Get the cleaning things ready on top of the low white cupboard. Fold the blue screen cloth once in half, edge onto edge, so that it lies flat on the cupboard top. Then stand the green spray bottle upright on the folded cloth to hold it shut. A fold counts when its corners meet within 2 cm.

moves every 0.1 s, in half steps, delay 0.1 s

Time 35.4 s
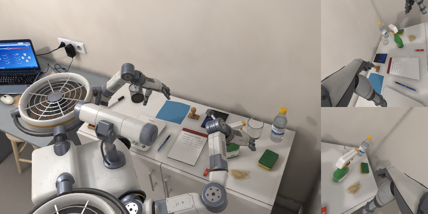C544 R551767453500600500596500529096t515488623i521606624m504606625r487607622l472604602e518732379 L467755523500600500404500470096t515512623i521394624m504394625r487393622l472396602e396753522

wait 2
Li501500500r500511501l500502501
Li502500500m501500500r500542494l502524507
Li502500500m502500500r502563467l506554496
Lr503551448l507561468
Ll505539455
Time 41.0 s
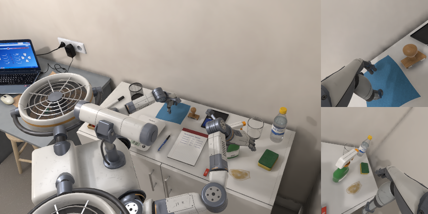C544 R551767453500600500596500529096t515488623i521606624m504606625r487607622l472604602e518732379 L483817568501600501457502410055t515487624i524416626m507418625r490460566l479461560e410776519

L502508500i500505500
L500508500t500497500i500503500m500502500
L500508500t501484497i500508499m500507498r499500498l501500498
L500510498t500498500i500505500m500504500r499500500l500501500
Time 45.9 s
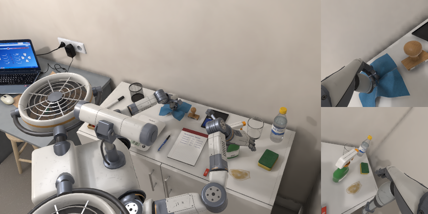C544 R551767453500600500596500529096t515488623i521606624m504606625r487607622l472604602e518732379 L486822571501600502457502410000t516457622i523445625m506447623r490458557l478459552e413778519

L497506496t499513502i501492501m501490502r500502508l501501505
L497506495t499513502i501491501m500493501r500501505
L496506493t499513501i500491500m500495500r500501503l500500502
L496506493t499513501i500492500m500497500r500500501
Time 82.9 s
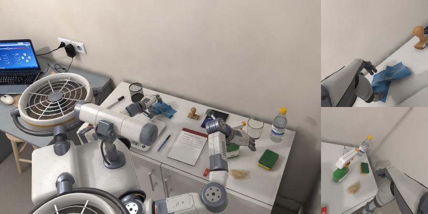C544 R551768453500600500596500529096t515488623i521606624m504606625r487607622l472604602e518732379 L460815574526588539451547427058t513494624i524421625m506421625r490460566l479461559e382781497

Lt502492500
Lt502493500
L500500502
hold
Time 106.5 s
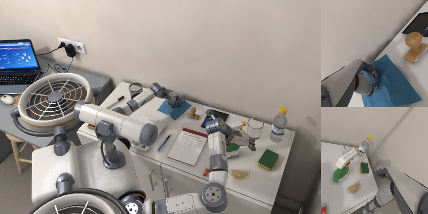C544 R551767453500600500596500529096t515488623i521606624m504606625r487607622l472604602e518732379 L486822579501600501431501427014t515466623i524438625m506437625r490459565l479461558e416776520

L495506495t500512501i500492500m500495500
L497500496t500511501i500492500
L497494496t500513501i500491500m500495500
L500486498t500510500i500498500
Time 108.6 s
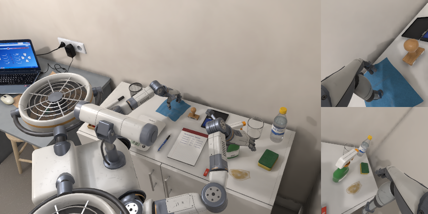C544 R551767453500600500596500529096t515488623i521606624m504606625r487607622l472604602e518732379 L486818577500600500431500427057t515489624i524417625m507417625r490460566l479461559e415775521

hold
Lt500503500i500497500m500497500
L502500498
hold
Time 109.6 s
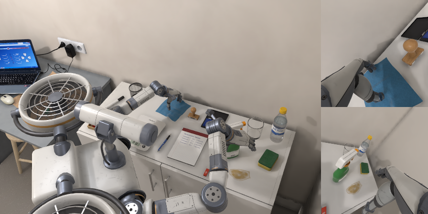C544 R551767453500600500596500529096t515488623i521606624m504606625r487607622l472604602e518732379 L487818577500600500431500427071t515496624i524410625m507410625r490460566l479461559e415775521

L500506500
L500512500
L500514500
L500514500
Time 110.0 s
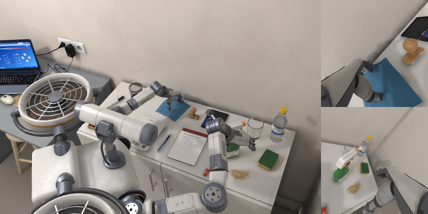C544 R551767453500600500596500529096t515488623i521606624m504606625r487607622l472604602e518732379 L487820577500600500431500427071t515496624i524410625m507410625r490460566l479461559e415776521

L500516500
L500514500
L500508500
hold
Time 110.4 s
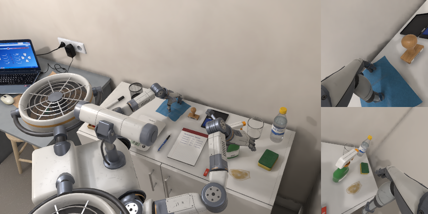C544 R551767453500600500596500529096t515488623i521606624m504606625r487607622l472604602e518732379 L487822577500600500431500427071t515496624i524410625m507410625r490460566l479461559e416777520

hold
L500506500m499499501
Lt501499500m500500501
L500508502t501493500i500503500m500504500r500500499
L501508504t501486500i499507500m500507500r500500497l500500498
L503508504t501481499i499510500m500509499l501500497
L503508505t501481499i500509500m500509499r500500497
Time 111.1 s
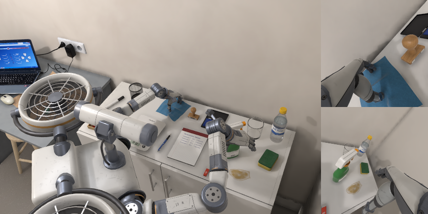C544 R551767453500600500596500529096t515488623i521606624m504606625r487607622l472604602e518732379 L487822577500600500431500427065t515493624i524413625m506413625r490459565l479461559e416777520

L503508505t501488499i500507500m500507500r500500497l501499497
L502508502t500496500i500506500m500505500
L500508500i500506500m500504500r500500497l500500498
Lt499501500m500503500r500499497l500499498
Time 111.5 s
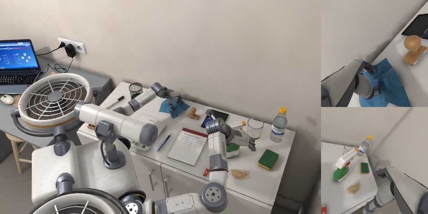C544 R551767453500600500596500529096t515488623i521606624m504606625r487607622l472604602e518732379 L488822578501600500431501427039t516476624i523421625m506423625r490460561l479461555e418777520

L498508498500500502500r500499498l500499499
Li500502500r500499500l500499500
Lt500502501r500500502l500500502
L500506498r500500503
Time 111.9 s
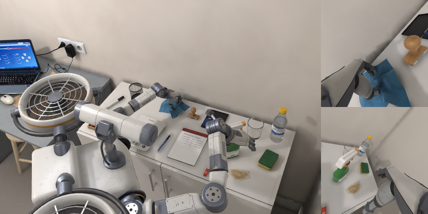C544 R551767453500600500596500529096t515488623i521606624m504606625r487607622l472604602e518732379 L488822578501600501431501427036t515477623i524425625m506426625r490459559l479460554e417777520

L500494498r500501503l500501503
L498478500m500501501r500500502l500500502
L495460503t500505500i500497500m500498501r500500502
L485454507500498500500t500505500m500497501r500500502l500500502
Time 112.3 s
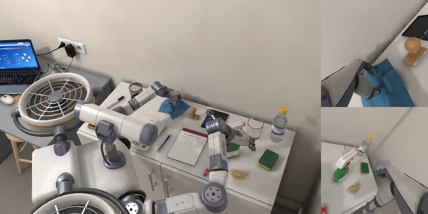C544 R551768453500600500596500529096t515488623i521606624m504606625r487607622l472604602e518732379 L488819578500600500431500427037t515478624i523426625m506426625r490459563l478460557e417776521

L460468523500492500500t500514500i500488500m500487500r500501503
L436490538500488500500i500489500r500500502
L444514534r500500502l501500501
L466530521500496500500r500500501
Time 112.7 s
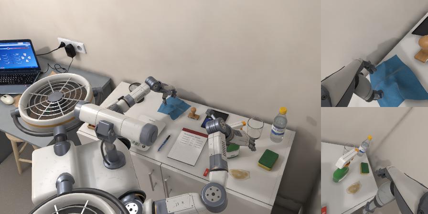C544 R551767453500600500596500529096t515488623i521606624m504606625r487607622l472604602e518732379 L477815585500600500436500423063t515492625i523414625m506414625r490459566l478460559e412772521

L486538509
L496536503500498500500l500501501
L500526500
L502514500t500499500
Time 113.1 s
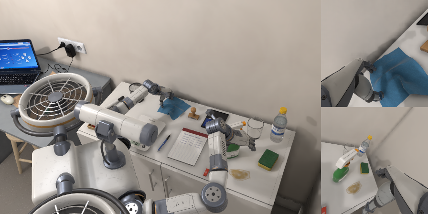C544 R551767453500600500596500529096t515488623i521606624m504606625r487607622l472604602e518732379 L475822586500600500437500422065t515493624i523413625m506413625r490460566l479461560e412775520

L500508502t500494500i500503500m500503500r500500499l500500499
L500506502500502500500t500486499i500506500m500506499r500500497l501499498
L501506504t501476497i499511499m500511498l501500497
L501506504500504500500t502467494i499516499m500515497r500500497l501500497
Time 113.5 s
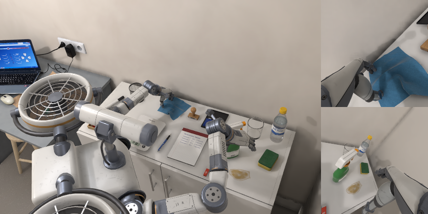C544 R551767453500600500596500529096t515488623i521606624m504606625r487607622l472604602e518732379 L476822586500600500436500423055t515487624i523417625m506418625r490460565l479461558e412775520

L501506504t502477495i499514498m500513498r500500497
L501504504500504500500t501491498i500509499m500507499l500500498
L501504504t499505502i501500500m500500501r500500499l500499500
L501502504498504502500t498516504i501494501m500494502r500500502l500500502
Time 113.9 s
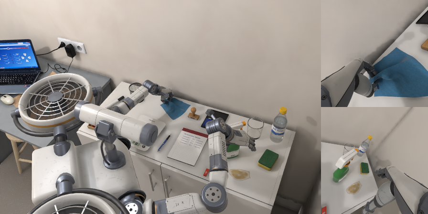C544 R551767453500600500596500529096t515488623i521606624m504606625r487607622l472604602e518732379 L476823587501600501434501425016t517463620i523433624m506431623r490460561l479461555e414775521

L501502504t498521504i501490502m500491503r500499504l500500502
L503502504500504500500t499515503i501492502m500495502
L501504504500504500500t500509502i501494502m500498501r500500502l500500502
L501506504500504500500t500503501i500499501m500502500
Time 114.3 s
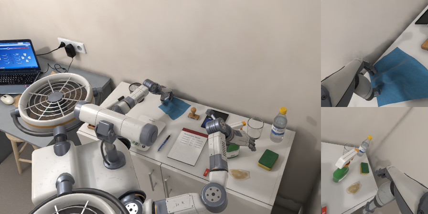C544 R551767453500600500596500529096t515488623i521606624m504606625r487607622l472604602e518732379 L477822588501600500432501426041t515480624i524424625m506424625r490459565l479461557e415774521

L500506502500504502500l500500502
L498506502498504502500m500501500
L498506502i500501499
L498506502500502500500i500502499
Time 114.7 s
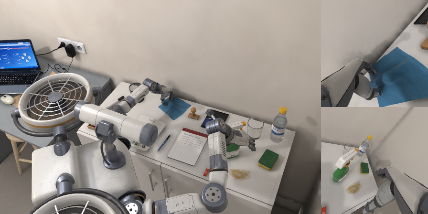C544 R551767453500600500596500529096t515488623i521606624m504606625r487607622l472604602e518732379 L477822589500600500430500428042t516482625i524424626m506426625r490460566l479461560e416774522

L498506500
Lt499499499
hold
L500506500500498500500t499492499i500503500m500504499l500500499
L500504498500496500500t501480496i499508498m500509497r500500498l500500497
L500502498t502469491i499514497m499514495r500500497l501500497
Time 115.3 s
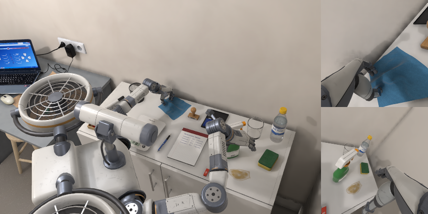C544 R551767453500600500596500529096t515488623i521606624m504606625r487607622l472604602e518732379 L477822589500600500430500428040t515481624i524426625m506426625r490460566l479461560e416774522

L500498500t503468489i498516496m499515495
Li499513497m499512497r500500497l501499498
L500494500t501489496i499509498m500509498r500500497l501500498
L500494500t501492497i499510498m500507499l500500498
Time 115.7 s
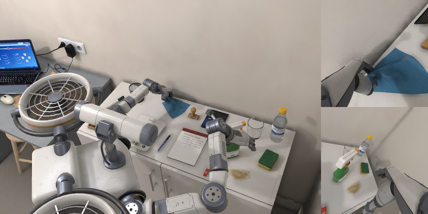C544 R551767453500600500596500529096t515488623i521606624m504606625r487607622l472604602e518732379 L477822588500600500431500427000t517451616i522439623m505442620r491460562l479461556e416774522

L500494500t501491496i499511497m500507498r499500497l500500498
Lt501491497i499511497m500507498l500500498
L500498500t500494499i499509498m500506499r500499497l500499498
Lr500499498l500499498
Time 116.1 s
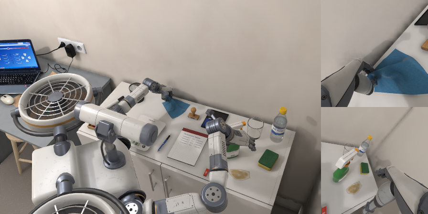C544 R551767453500600500596500529096t515488623i521606624m504606625r487607622l472604602e518732379 L477821588500600500431500427000t517452618i523440624m506444622r490460559l479460554e415774522

Li499510497m500506498
Lt500490496i499512496m500508497r500499499l500499499
Lt501488495i498513496m500509496
Lt501484493i497515495m499511495r500499499
Lt501481490i497516493m499513493r499499499
Lt502480489i497517492
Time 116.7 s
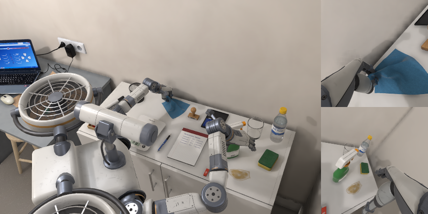C544 R551767453500600500596500529096t515488623i521606624m504606625r487607622l472604602e518732379 L477821588500600500431500427000t517453620i523441625m506445624r490458557l478459551e415774522

Lt502479489i497518492m500513493r500499499
hold
hold
hold
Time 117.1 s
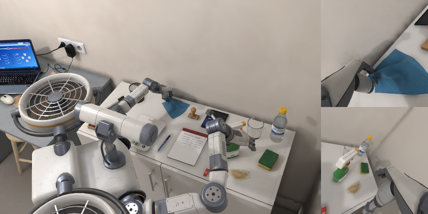C544 R551767453500600500596500529096t515488623i521606624m504606625r487607622l472604602e518732379 L477821588500600500431500427000t519453620i523441625m509445624r490457556l478459551e415774522

L502484498505500495500i497519493
L505468495512500489500
L505460493516498487500t501478488m496514493
L504462491515496485500i497519492
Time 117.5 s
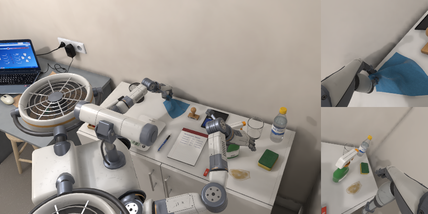C544 R551767453500600500596500529096t515488623i521606624m504606625r487607622l472604602e518732379 L477817588505600506432508427000t519453620i523442626m509446624r490457556l478459551e412774521

L503464487515496485500t501477488
L503464483517494484500i497519492
L498466480516492487500m496514492
L494472479514490487500t501476487
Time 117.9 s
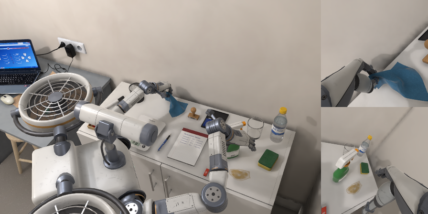C544 R551767453500600500596500529096t515488623i521606624m504606625r487607622l472604602e518732379 L478808586516597519437525426000t519453621i523442626m509446624r490457556l478459551e406778517

L491482477512492489500
L490490480511492492500
L493496487
Lm501506496
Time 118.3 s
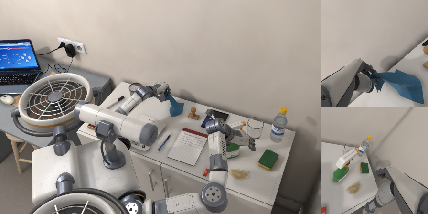C544 R551767453500600500596500529096t515488623i521606624m504606625r487607622l472604602e518732379 L475804582521593529444536425000t518452621i522441626m504454621r490457556l478459551e402785510

L500500500500500500500i498521491
hold
L500500498m501506497
L488506484505496495500
L477512468512492491500
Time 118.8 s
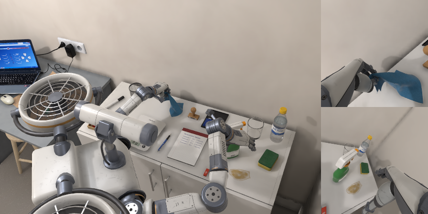C544 R551767453500600500596500529096t515488623i521606624m504606625r487607622l472604602e518732379 L475804582521593529445536425000t518452621i522441626m504455620r490457556l478459551e401785509

L472520463516492488500
L470528463516492488500
L470536465514492491500
L472538465514492491500
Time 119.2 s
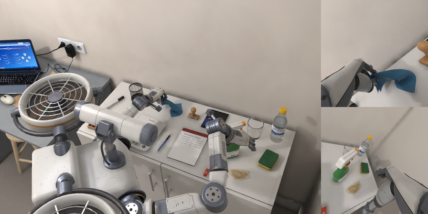C544 R551767453500600500596500529096t515488623i521606624m504606625r487607622l472604602e518732379 L469808575526588540452548426000t518452621i522441626m504456620r490457556l478459551e397795496

L477538470514490491500
L482538473512490491500
L488532480509494494500
L491524486504496497500
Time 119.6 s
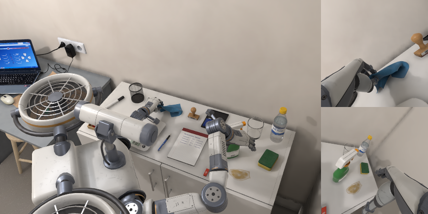C544 R551767453500600500596500529096t515488623i521606624m504606625r487607622l472604602e518732379 L464815569528581551461558429000t518452621i522441626m504456620r490457556l478459551e397803478

L494516491
L499508494
hold
hold
